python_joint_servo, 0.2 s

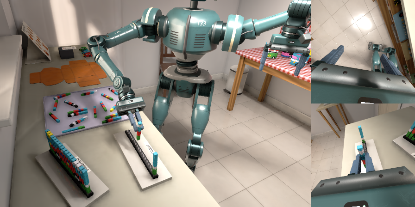R joints 71 42 -94 94 -133 18 31, 586 -76 131, 60 60 -53, 70 -71 -1, 13. L joints -1 116 14 112 119 -92 26, 348 391 361, 0 0 -100, 0 -100 0, 110. Torso joints 386. Base. Camera 1187 164 628, -82 -24 -51, -31 95 4
right.servo_j([1.231, 0.738, -1.646, 1.638, -2.315, 0.311, 0.540])
right.gripper.move(0.013)
left.servo_j([-0.010, 2.024, 0.245, 1.954, 2.076, -1.600, 0.451])
left.gripper.move(0.110)
torso.move(0.386)
base.move(0.000, 0.000, 0.000)

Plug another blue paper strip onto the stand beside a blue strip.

right.servo_j([1.002, 0.569, -1.399, 1.488, -2.576, 0.258, 0.579])
right.gripper.move(0.008)
left.servo_j([-0.009, 2.023, 0.245, 1.954, 2.076, -1.601, 0.451])
